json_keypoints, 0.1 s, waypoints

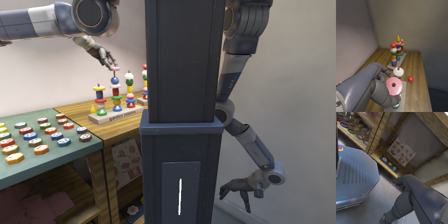R 104 -288 546, 0 0 -100, 65 76 0, 96, tips 15 -12 123, 21 106 124, 4 106 125, -13 107 122, -28 104 102. L 439 261 1096, -12 -52 -85, -98 21 1, 33, tips 15 -14 124, 15 -79 125, 7 -45 63, -10 -43 56, -22 -42 51. Base. Camera -475 50 1172, 94 -7 -32, -7 -100 1
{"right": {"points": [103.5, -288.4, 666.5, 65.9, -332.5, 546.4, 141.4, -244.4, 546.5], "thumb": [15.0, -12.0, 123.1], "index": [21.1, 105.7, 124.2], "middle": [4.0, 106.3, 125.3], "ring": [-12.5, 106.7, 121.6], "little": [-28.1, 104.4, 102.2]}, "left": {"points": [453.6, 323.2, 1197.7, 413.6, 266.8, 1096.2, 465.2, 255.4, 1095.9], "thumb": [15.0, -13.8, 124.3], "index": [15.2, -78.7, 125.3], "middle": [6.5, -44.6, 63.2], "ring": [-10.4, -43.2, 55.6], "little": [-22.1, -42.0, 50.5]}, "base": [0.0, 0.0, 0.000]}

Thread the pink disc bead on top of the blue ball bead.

{"right": {"points": [103.3, -289.2, 666.1, 65.8, -333.3, 546.0, 141.3, -245.2, 546.1]}, "left": {"points": [451.4, 323.0, 1174.6, 419.9, 265.1, 1072.5, 456.8, 257.1, 1072.7], "thumb": [16.5, -31.9, 121.4], "index": [16.5, -61.0, 122.6], "middle": [6.5, -44.7, 63.1], "ring": [-10.1, -42.6, 55.7], "little": [-21.5, -41.6, 50.7]}, "base": [0.0, 0.3, 0.000]}
